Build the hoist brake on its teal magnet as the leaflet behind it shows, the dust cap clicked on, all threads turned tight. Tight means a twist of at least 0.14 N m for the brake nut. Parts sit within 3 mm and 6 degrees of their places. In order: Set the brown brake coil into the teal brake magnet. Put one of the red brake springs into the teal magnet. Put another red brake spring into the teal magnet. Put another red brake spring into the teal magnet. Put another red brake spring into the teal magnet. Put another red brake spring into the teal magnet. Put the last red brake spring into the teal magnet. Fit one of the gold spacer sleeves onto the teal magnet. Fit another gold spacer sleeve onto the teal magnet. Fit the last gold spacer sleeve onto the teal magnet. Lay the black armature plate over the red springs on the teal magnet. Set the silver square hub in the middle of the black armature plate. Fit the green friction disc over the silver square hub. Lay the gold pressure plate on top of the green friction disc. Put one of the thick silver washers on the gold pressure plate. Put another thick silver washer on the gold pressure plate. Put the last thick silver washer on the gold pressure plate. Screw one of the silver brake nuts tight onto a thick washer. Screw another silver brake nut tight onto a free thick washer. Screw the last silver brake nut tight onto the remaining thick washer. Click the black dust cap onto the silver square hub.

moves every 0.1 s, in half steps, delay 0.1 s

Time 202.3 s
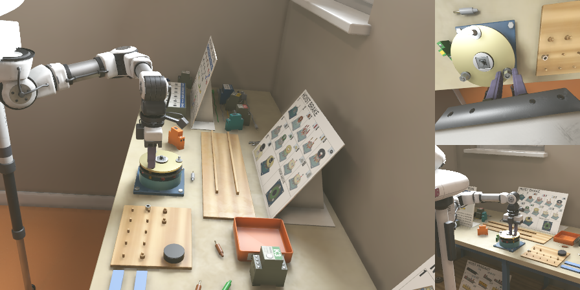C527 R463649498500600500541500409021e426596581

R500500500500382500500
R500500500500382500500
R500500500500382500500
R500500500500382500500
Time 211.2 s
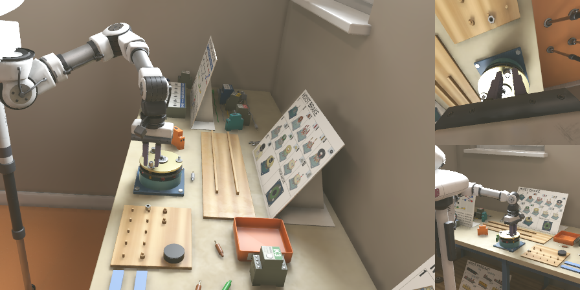C527 R463649498500600499400500495016e423581580

R500500500500584500500
R500500500500606500500
R500500500500616500497e509534504
R500500500500618500497
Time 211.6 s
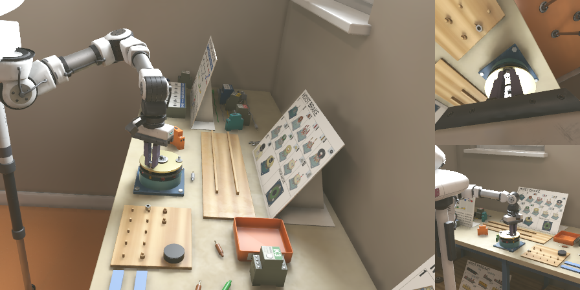C527 R463649498500600500414500552012e424587580

R500500500500618500497
R500500500500616500497
R500500500500616500497e504514502
R500500500500618500497
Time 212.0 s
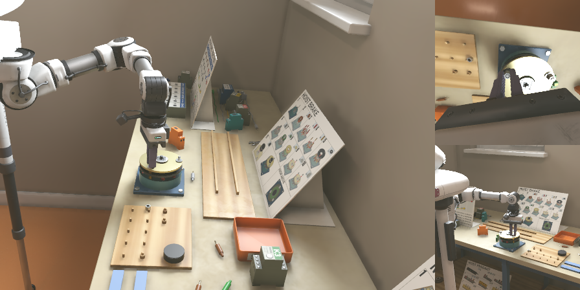C527 R463649498500600500471500596012e425591581

R500500500500618500497
R500500500500618500497
R500500500500618500497
R500500500500618500497
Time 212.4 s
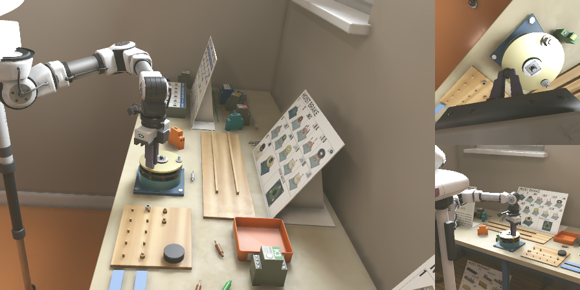C527 R463649498500600500560500580012e426595581

R500500500500618500497
R500500500500618500497
R500500500499616502497
R500500500499616502497e504526500
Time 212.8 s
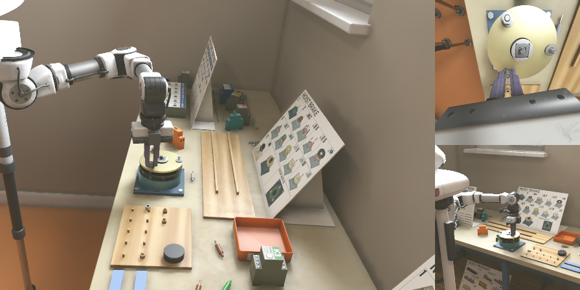C527 R463649498500600500600500509012e427599581

R500500500500618500500
R500500500500618500497
R500500500500618500497
R500500500500618500497
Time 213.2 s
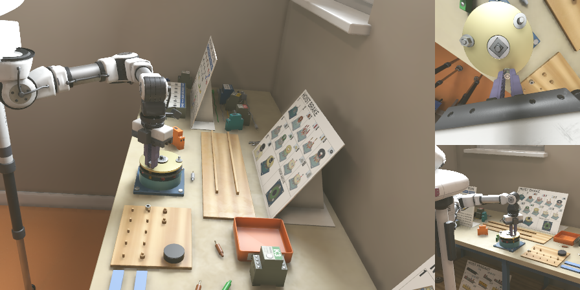C527 R463649498500600500574500433012e428604581

R500500500500618500497
R500500500500618500497e500502500
R502500501500618500497
R500500500500618500497e497486503
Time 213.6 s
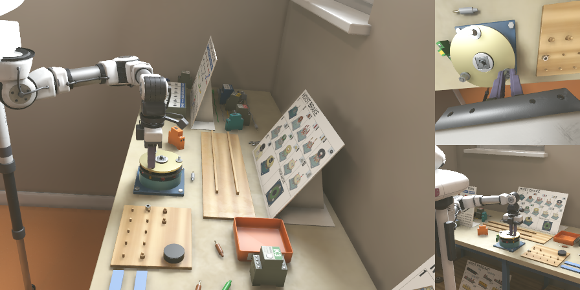C527 R463649498500600499500499400012e428605581

R500500500500616500497e498482499
R500500500500614500497
R500500500500600500497
R500500500500578500509
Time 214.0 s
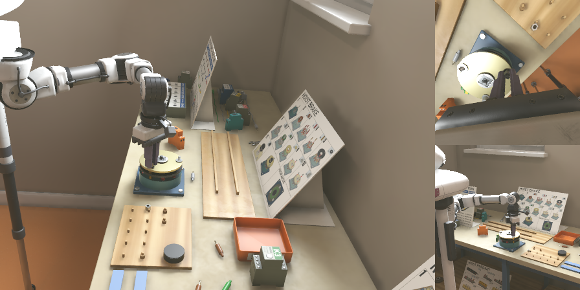C527 R463649498500600499427499431012e428604581

R500500500500544500500
hold
hold
hold
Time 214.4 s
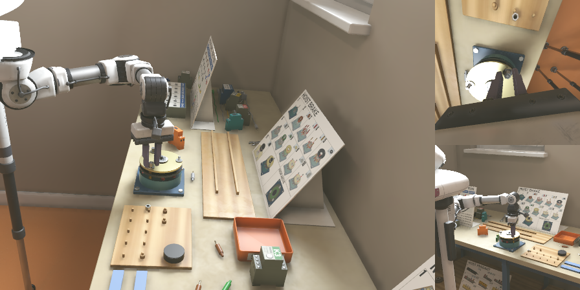C527 R463649498500600499411500453021e428605581

hold
hold
R500500500500474500500
R500500500500444500500
R500500500500416500500
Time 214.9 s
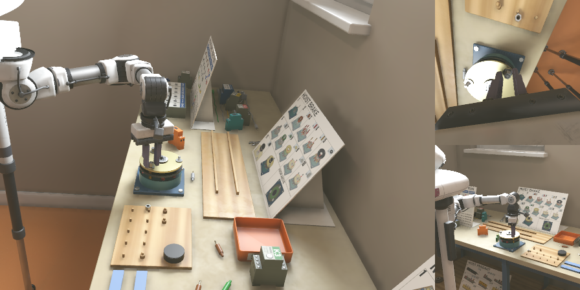C527 R463649498500600499418500443021e428604581

R500500500500398500500
R500500500500388500500
R500500500500386500500
R500500500500388500500
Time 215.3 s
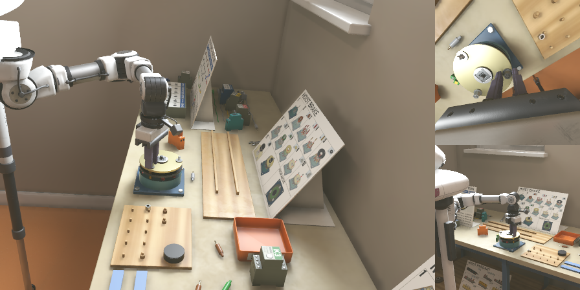C527 R463649498500600499486499401021e427600581

R502500501500388500500
R500500500500386500500
R500500500500386500500
R500500500500388500500
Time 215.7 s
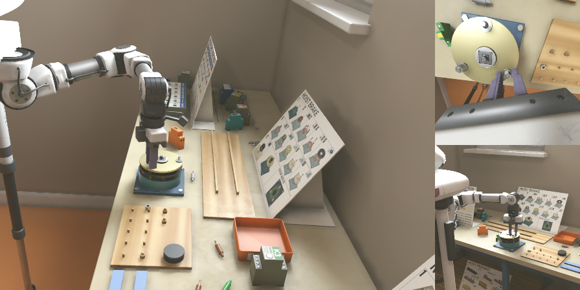C527 R463649498500600500553500415021e427597581

R500500500500388500500
R500498500500386500500
R500498500500386500500
R499500502500388500500
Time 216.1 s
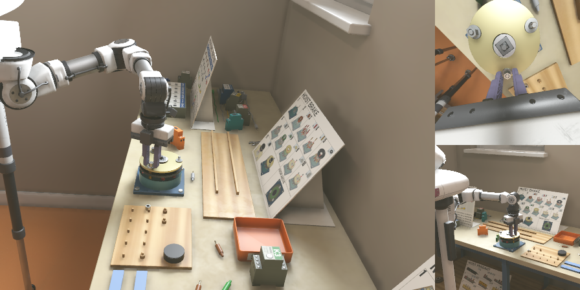C527 R463649498500600500599500489021e425590581

R500500500498388499500
R500500500500386500500
R500500500500386500500
R500500500500388500500
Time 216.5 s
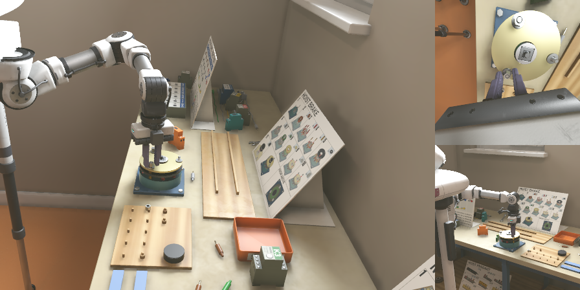C527 R463649498500600500577500564021e424584580

R500500500500388500500e496490500
R500500500500386500500e502506501
R500500500500386500500
R500500500500388500500e500500500
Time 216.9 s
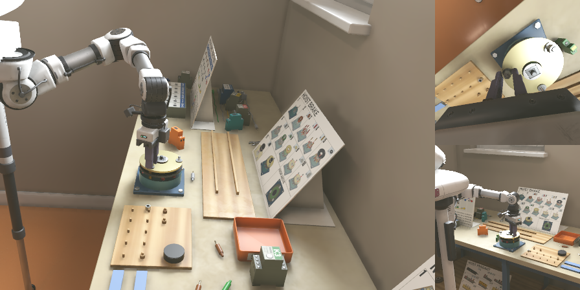C527 R463649498500600500508500600021e423583580

R500500500500388500500e502506501
R501500498500388500500
R500500500500386500500e502500496
R498500499500386500500e503508499
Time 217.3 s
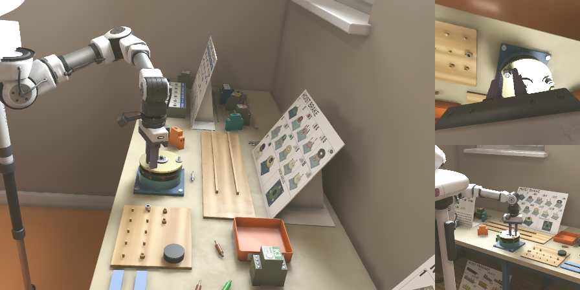C527 R463649498500600500434500575021e423582580

R500500500500390500488
R500500500500406500500
R500500500500430500500
R500500500500484500500
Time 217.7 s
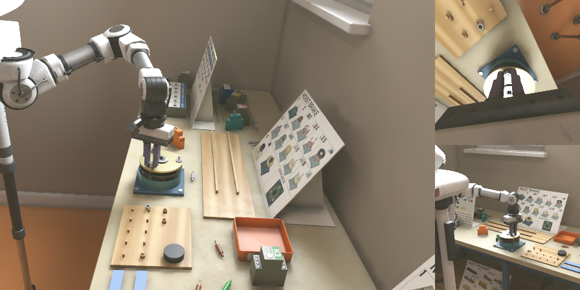C527 R463649498500600499403500523014e423581579

R500500500500538500500
R500500500500580500500
R500500500500602500497e511536505
R500500500500612500497
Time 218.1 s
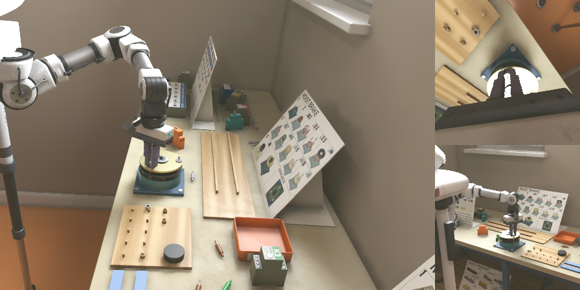C527 R463649498500600500420500560012e424584580

R500500500500612500497
R500500500500612500497
R500500500500612500497
R500500500500614500497
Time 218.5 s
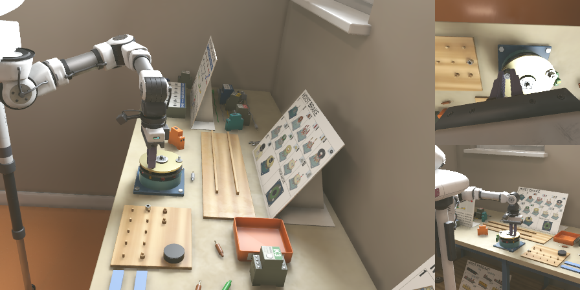C527 R463649498500600500487500599012e425590581

R500500500500614500500
R500500500500614500500
R500500500500612500500
R500500500500612500500e506530502
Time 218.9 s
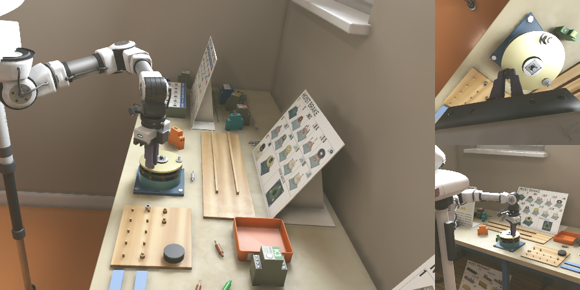C527 R463649498500600500562500578012e426594581

R500500500500614500500
R500500500500614500500
R500500500500612500500
R500500500500612500500
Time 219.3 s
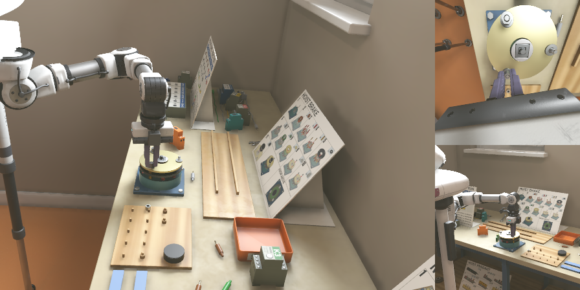C527 R463650498500600500600500510012e427599581

R500500500500614500500
R500500500500614500500
R500500500500612500500
R500500500500612500500
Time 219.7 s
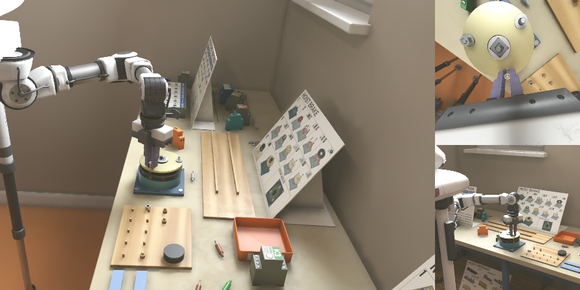C527 R463650498501600500576499435012e427603581

R500500500500614500500e503520499
R500500500500614500500
R500500500500612500500e498484499
R500500500500612500500
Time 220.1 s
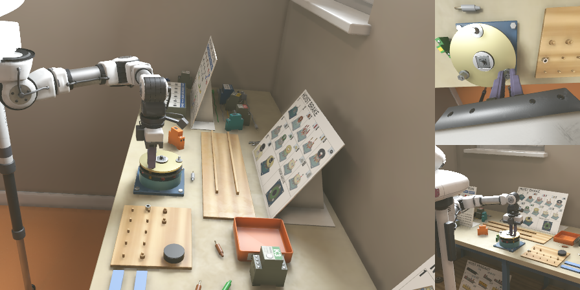C527 R463650498500600499516499401012e428606581

R500500500500614500500
R500500500500614500500
R500500500500610500500
R500500500500594500500
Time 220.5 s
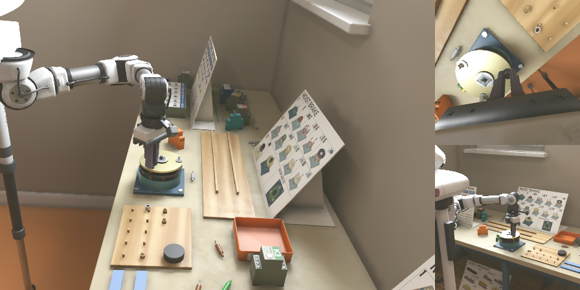C527 R463650498500600499433499426012e428605581

R500500500500574500509
R500500500500544500500
hold
hold
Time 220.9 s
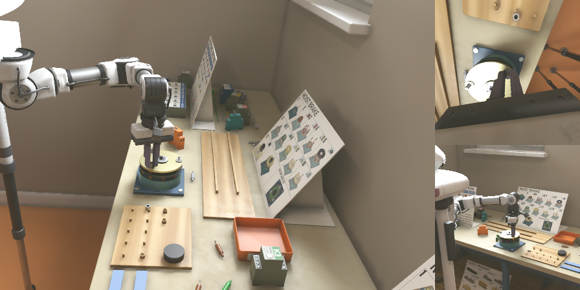C527 R463650498500600499412499453021e428606581

hold
hold
hold
R500500500500472500500
R500500500500442500500
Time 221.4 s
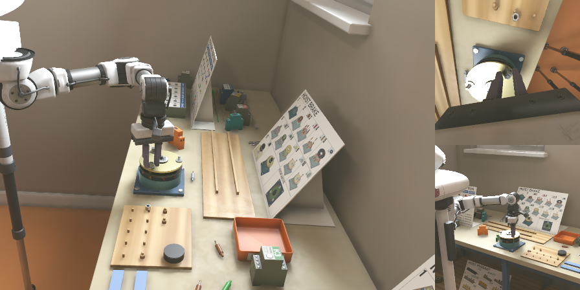C527 R463650498500600499412499452021e428606581

R500500500500412500500
R500500500500396500500
R500500500500386500500
R500500500500384500500
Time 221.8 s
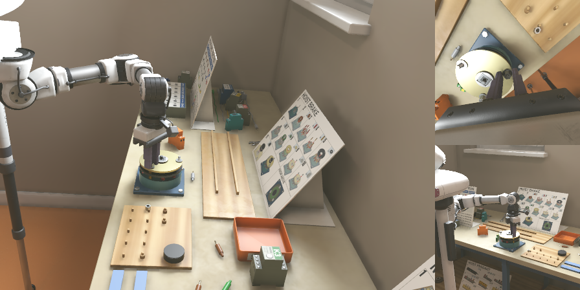C527 R463650498500600499468499405021e427603581

R500500500500384500500
R500500500500384500500
R499500502499384502500e497488501
R500500500499384502500
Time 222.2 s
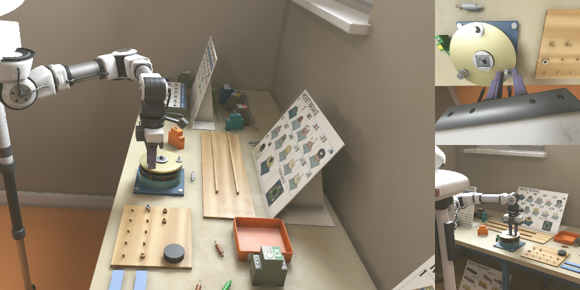C527 R463650498500600500538500408021e427600581

R500500500500384500500
R500500500500384500500
R500500500500384500500
R500500500500384500500
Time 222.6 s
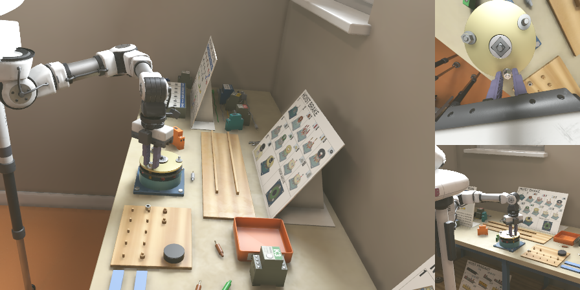C527 R463650498500600500597500475021e426595581

R500500500500384500500
R500500500500384500500
R500500500500384500500
R500500500500384500500
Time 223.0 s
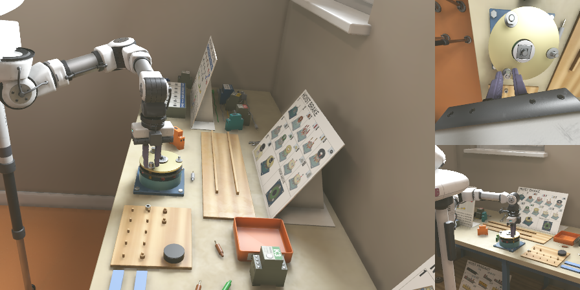C527 R463650498500600500584500554021e425589581

R500500500500384500500e494478498
R500500500500388500500
R500500500500402500500
R500498500500424500500
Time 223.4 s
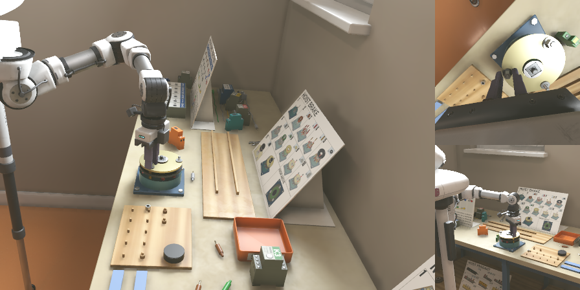C527 R463650498500600500522500597021e424584580

R500500500500456500500
R500500500
hold
R500500500500500500488
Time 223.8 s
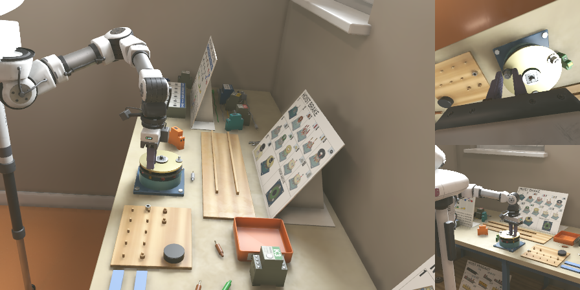C527 R463650498500600500503500600021e423583580

R500500500
hold
hold
hold
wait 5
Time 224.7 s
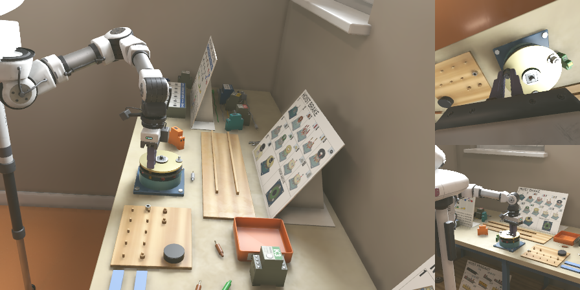C527 R463650498500600500503500600012e423583580

R500500500500504500500
R500500500500524500496
R500500500500550500500
R500500500500574500500
